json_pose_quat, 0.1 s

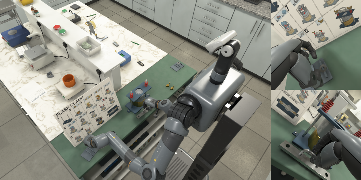R 402 67 954, 26 0 -97, 96 3 26, 1, tips 17 37 123, 24 55 125, 6 54 125, -13 42 57. L 446 512 944, 0 0 -100, -98 -21 0, 17, tips 17 -23 107, 26 -70 109, 6 -44 75, -13 -40 67. Base. Camera -144 700 2180, 46 -44 -78, -69 -72 0
{"right": {"position": [0.402, 0.067, 0.954], "rotation": [0.094, 0.691, 0.711, 0.092], "gripper": 0.001, "thumb": [0.017, 0.037, 0.123], "index": [0.024, 0.055, 0.125], "middle": [0.006, 0.054, 0.125], "ring": [-0.013, 0.042, 0.057]}, "left": {"position": [0.446, 0.512, 0.944], "rotation": [0.001, 0.779, -0.627, 0.000], "gripper": 0.017, "thumb": [0.017, -0.023, 0.107], "index": [0.026, -0.070, 0.109], "middle": [0.006, -0.044, 0.075], "ring": [-0.013, -0.040, 0.067]}, "base": [0.000, 0.000, 0.000]}

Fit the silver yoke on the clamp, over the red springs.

{"right": {"position": [0.407, 0.067, 0.998], "gripper": 0.000, "thumb": [0.019, 0.055, 0.117], "index": [0.023, 0.045, 0.121], "middle": [0.006, 0.045, 0.120], "ring": [-0.013, 0.043, 0.056]}, "left": {"index": [0.026, -0.069, 0.109], "ring": [-0.013, -0.040, 0.066]}}
